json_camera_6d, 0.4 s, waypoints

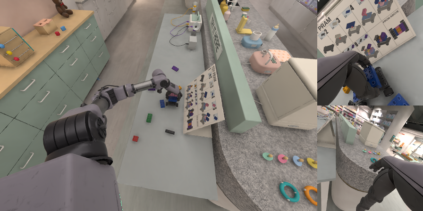R 345 529 348, 1 30 95, 76 -63 19, 96, tips 15 -12 123, 26 105 124, 5 106 125, -16 106 122, -40 102 103. L 104 -51 863, 0 55 83, -100 -8 5, 62, tips 15 -10 124, 24 -87 125, 5 -87 125, -12 -42 56, -28 -40 51. Base. Head 68 57. Camera 770, 0 -54 -84
{"right": {"position": [0.345, 0.529, 0.348], "rotation": [-0.653, -0.720, 0.234, 0.757, -0.625, 0.190], "gripper": 0.096, "thumb": [0.015, -0.012, 0.123], "index": [0.026, 0.105, 0.124], "middle": [0.005, 0.106, 0.125], "ring": [-0.016, 0.106, 0.122], "little": [-0.040, 0.102, 0.103]}, "left": {"position": [0.104, -0.051, 0.863], "rotation": [-0.088, 0.831, -0.549, -0.996, -0.075, 0.047], "gripper": 0.062, "thumb": [0.015, -0.010, 0.124], "index": [0.024, -0.087, 0.125], "middle": [0.005, -0.087, 0.125], "ring": [-0.012, -0.042, 0.056], "little": [-0.028, -0.040, 0.051]}, "base": [0.000, 0.000, 0.000], "head": [1.190, 0.998]}

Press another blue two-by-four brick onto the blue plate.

{"right": {"position": [0.345, 0.529, 0.348], "rotation": [-0.653, -0.720, 0.234, 0.757, -0.625, 0.190], "gripper": 0.096, "thumb": [0.015, -0.012, 0.123], "index": [0.026, 0.105, 0.124], "middle": [0.005, 0.106, 0.125], "ring": [-0.016, 0.106, 0.122], "little": [-0.040, 0.102, 0.103]}, "left": {"position": [0.099, -0.071, 0.833], "rotation": [0.006, 0.834, -0.551, -1.000, 0.004, -0.005], "gripper": 0.075, "thumb": [0.015, -0.003, 0.124], "index": [0.024, -0.091, 0.125], "middle": [0.005, -0.092, 0.126], "ring": [-0.012, -0.041, 0.062], "little": [-0.028, -0.038, 0.058]}, "base": [0.000, 0.000, -0.001], "head": [1.189, 0.998]}
